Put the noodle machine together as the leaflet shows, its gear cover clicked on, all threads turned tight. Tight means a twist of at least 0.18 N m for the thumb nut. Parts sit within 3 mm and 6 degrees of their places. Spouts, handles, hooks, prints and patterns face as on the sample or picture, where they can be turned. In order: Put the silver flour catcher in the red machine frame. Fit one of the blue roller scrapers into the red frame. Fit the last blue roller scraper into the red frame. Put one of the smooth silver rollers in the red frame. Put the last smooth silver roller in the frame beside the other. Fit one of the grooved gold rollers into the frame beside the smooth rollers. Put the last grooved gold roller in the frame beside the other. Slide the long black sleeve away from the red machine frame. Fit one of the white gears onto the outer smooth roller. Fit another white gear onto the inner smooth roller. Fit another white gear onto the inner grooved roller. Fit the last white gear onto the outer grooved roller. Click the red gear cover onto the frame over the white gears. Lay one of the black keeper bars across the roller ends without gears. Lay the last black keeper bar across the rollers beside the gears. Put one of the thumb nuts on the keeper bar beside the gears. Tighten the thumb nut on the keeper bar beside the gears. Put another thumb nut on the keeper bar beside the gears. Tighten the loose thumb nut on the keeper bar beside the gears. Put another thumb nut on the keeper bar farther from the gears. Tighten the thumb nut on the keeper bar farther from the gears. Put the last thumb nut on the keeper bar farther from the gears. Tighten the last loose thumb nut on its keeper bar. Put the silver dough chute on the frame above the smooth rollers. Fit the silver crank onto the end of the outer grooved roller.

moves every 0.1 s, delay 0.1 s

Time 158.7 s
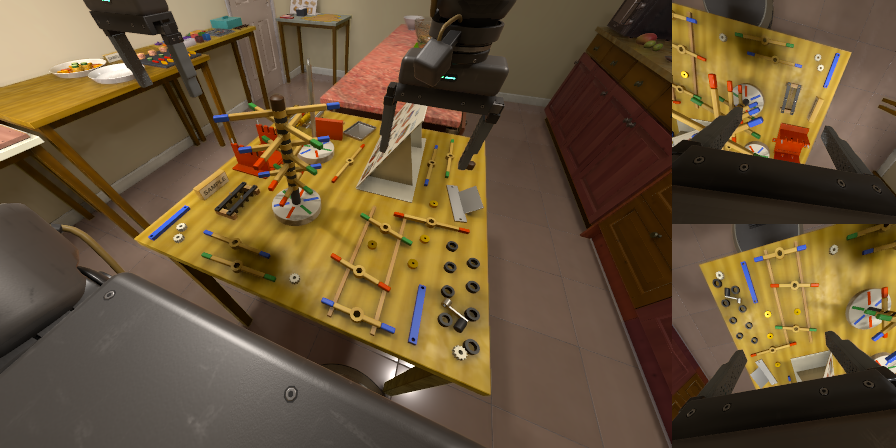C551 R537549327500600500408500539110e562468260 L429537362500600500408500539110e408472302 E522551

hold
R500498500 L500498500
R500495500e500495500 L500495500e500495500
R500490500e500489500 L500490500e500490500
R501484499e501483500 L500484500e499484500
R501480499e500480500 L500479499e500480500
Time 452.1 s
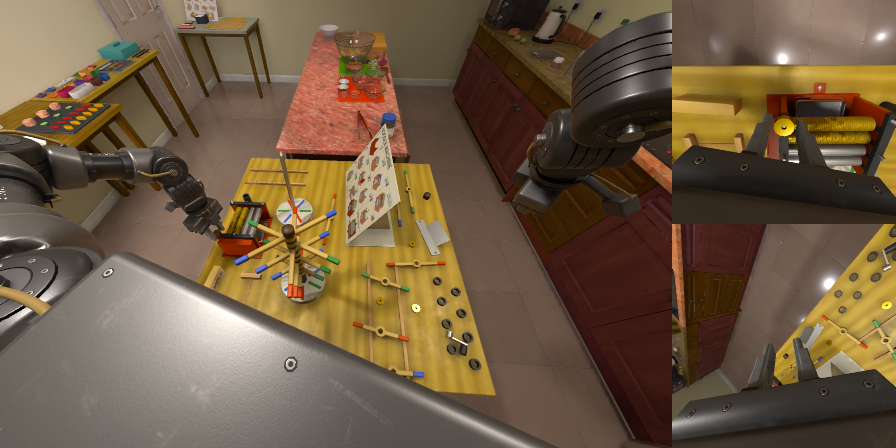C554 R603585326543586527440550437026e612493274 L401662360500600500520500598033e371556320 E522554

L500500500500440500500
L500500500500440500500
L500500499500441500500
L500500500500441500500
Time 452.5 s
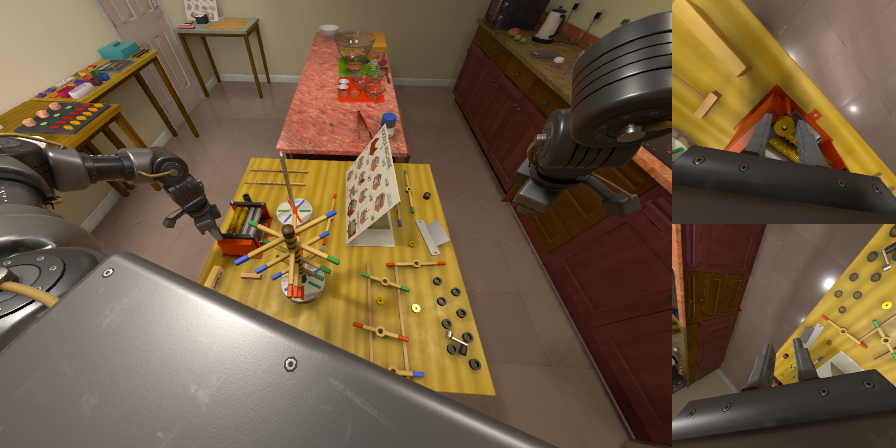C554 R603585326543586527440550437026e612493274 L401662360499600500436500577033e370557320 E522554

L500500500500441500500
L500500500500440500500e500500500
L500500499500444500500
L501499500500463499500
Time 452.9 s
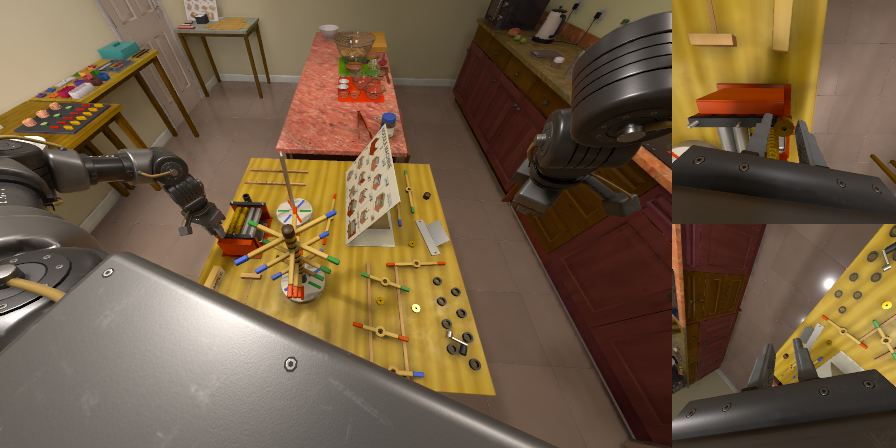C554 R603585326543586527440550437026e612493274 L400662360500600500401500511033e370558320 E522554

L500499499500483499500
L500499500
hold
hold
L500500500500522500485
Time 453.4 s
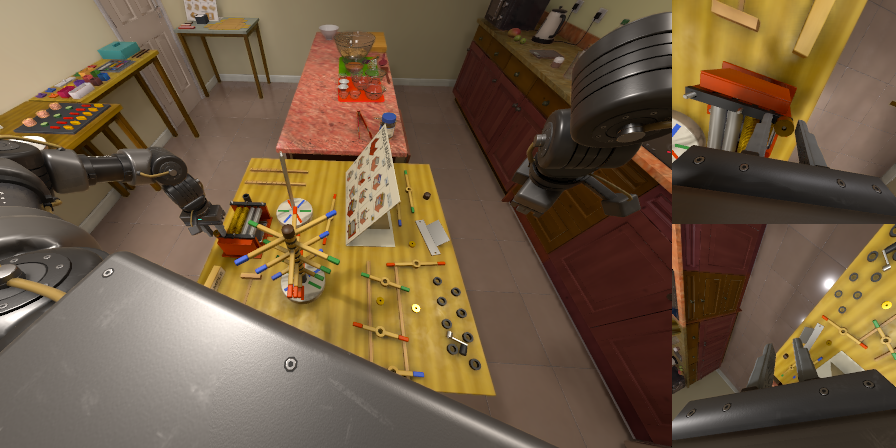C554 R603585326543586527440550437026e612493274 L401662359501600500400501495033e370558319 E522554

L500500500500544501500
L500500500500558501500
L501500500500560500500e501497502
L501500500500559500500
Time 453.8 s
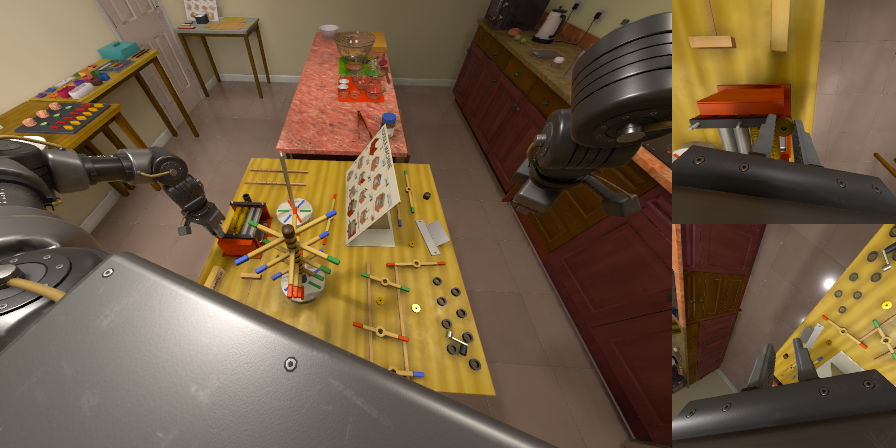C554 R603585326543586527440550437026e612493274 L400662359500600500413500549023e370558320 E522554

L501500500500559500494
L501500500500560500500
L501500500500560500500
L501500500500559500500
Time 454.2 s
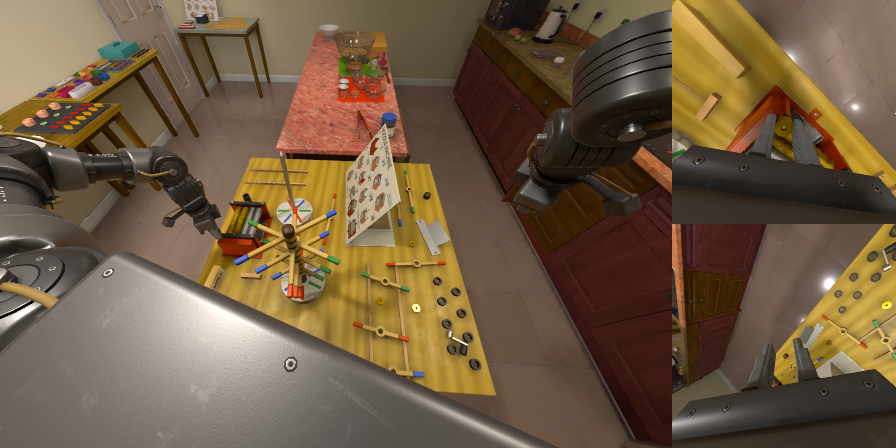C554 R603585326543586527440550437026e612493274 L400662360500600500464500593023e370557320 E522554

L501500500500559500500e501496502
L501500499500560500500
L501500499500560500500
L501500499500559500500
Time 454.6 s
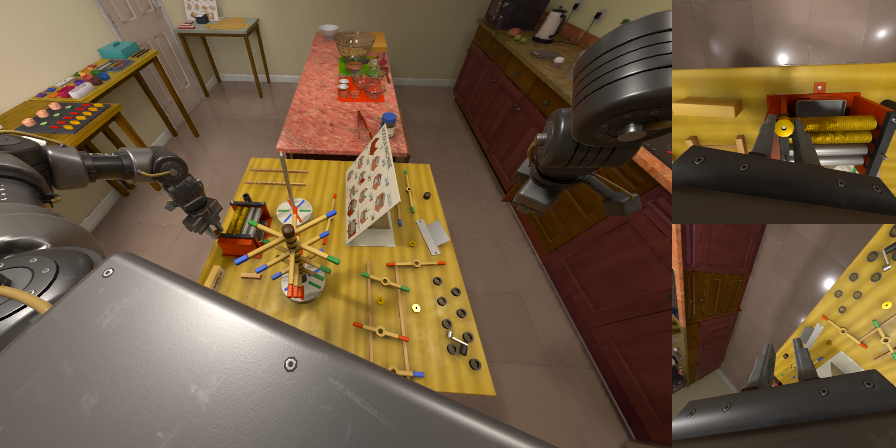C554 R603585326543586527440550437026e612493274 L400662360500600500541500591023e371556320 E522554

L501500499500560500500
L501500499500559500500
L501500499500560500500e500497500
L501500499500560500500
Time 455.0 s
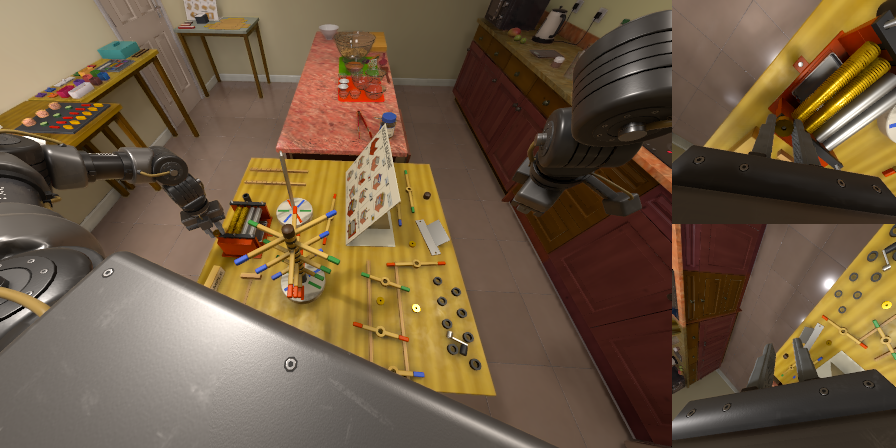C554 R603585326543586527440550437026e612493274 L400662360500600500594500535023e371556320 E522554

L501500499500560500500
L500500500500491500500
hold
hold
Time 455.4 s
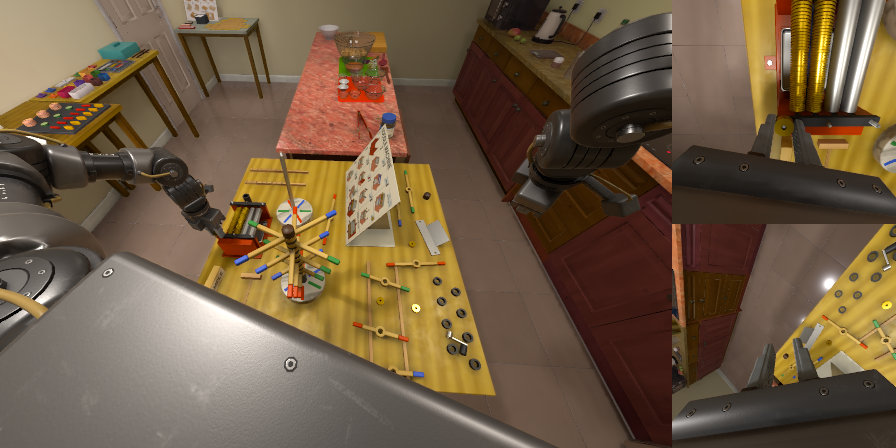C554 R603585326543586527440550437026e612493274 L400662360500600500600500492024e371556321 E522554

L500500500500494500493
hold
L500500500500502500490
L500500500500515500500
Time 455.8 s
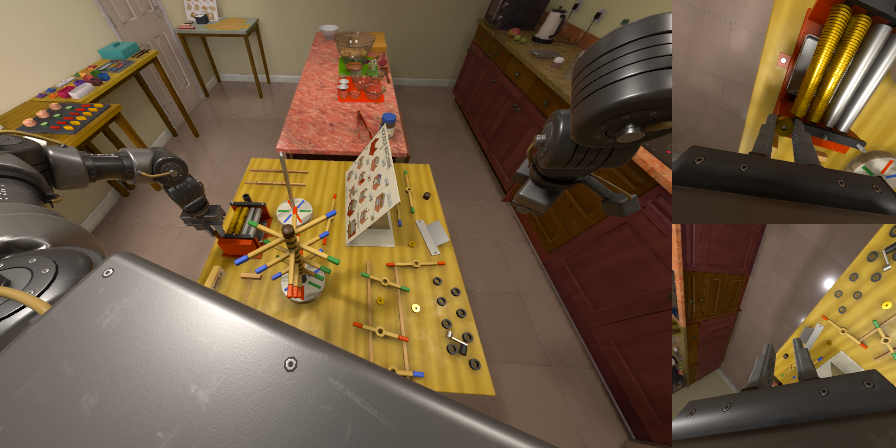C554 R603585326543586527440550437026e612493274 L400662360500600500600500504023e371556321 E522554

L501500500500528500500
L501500500500525500500
L501499500500514500500
hold
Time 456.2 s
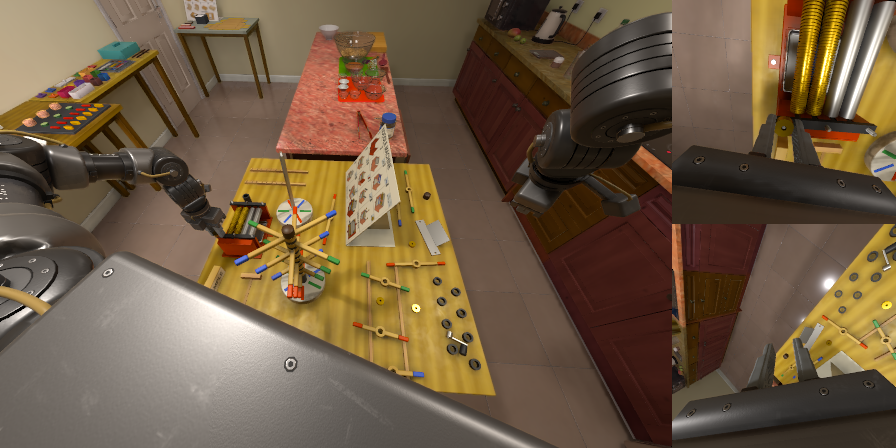C554 R603585326543586527440550437026e612493274 L400662360500600500598500479023e371556321 E522554

hold
hold
hold
L500499500500501500511
hold
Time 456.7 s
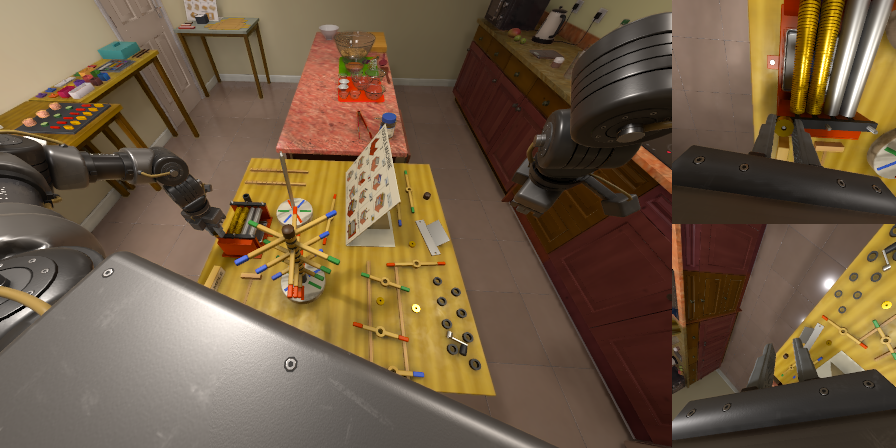C554 R603585326543586527440550437026e612493274 L401662360500600500597500477028e371556321 E522554

hold
L500500499
L500499499
L500491499
L500481500
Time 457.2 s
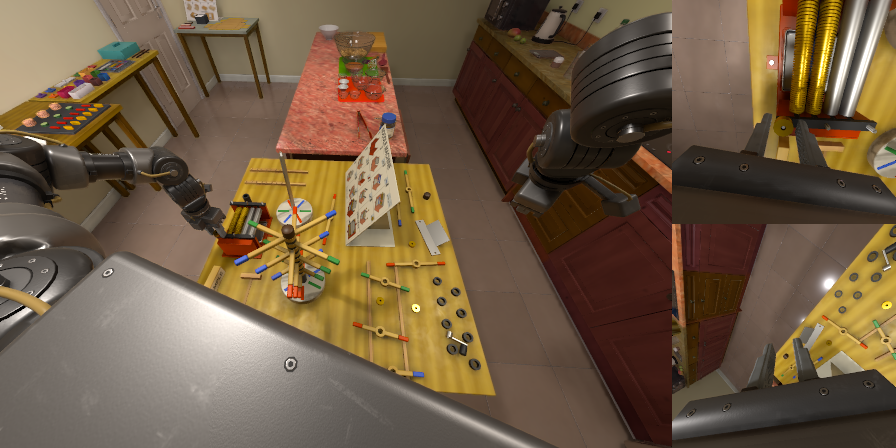C554 R603585326543586527440550437026e612493274 L401662360500600500597500477034e371556320 E522554

L500477500
L500480499
L500488499
hold
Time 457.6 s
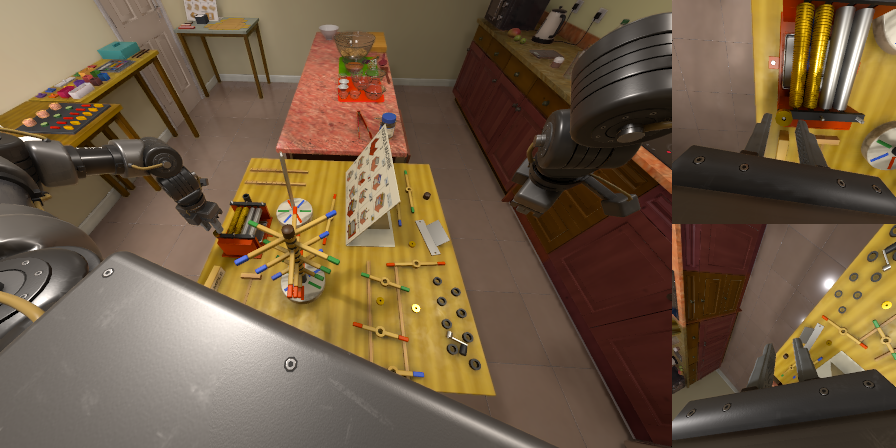C554 R603585326543586527440550437026e612493274 L400654360500600500597500477034e368553318 E522554

L500499501
hold
hold
hold
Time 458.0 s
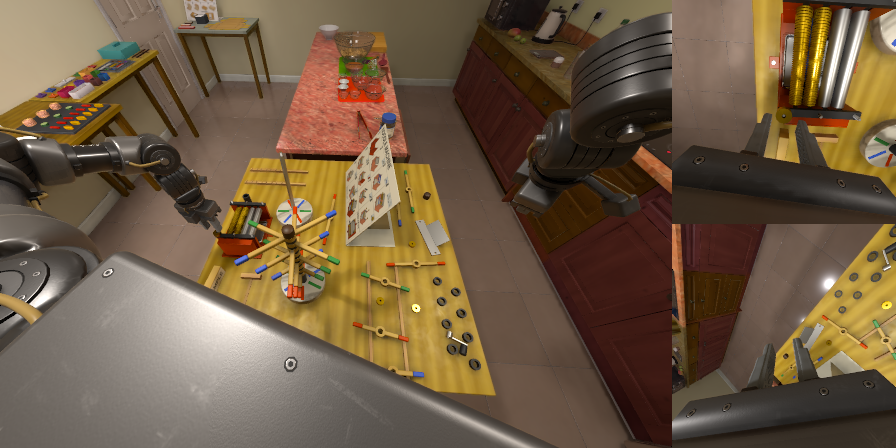C554 R603585326543586527440550437026e612493274 L400653360500600500597500477034e369553318 E522554

L511492501501503499500
L522484503502506498500
L536475505503510497500
L543471505503512497500e508490512
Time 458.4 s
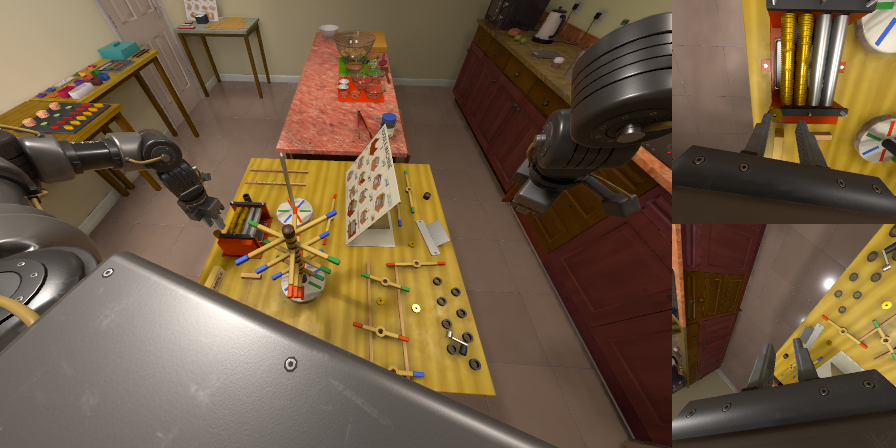C554 R603585326543586527440550437026e612493274 L406649360501600502596499472034e369553318 E522554

L550467507504514496500
L550465508504514496500
L551465507504514497500
L551464508505514497500
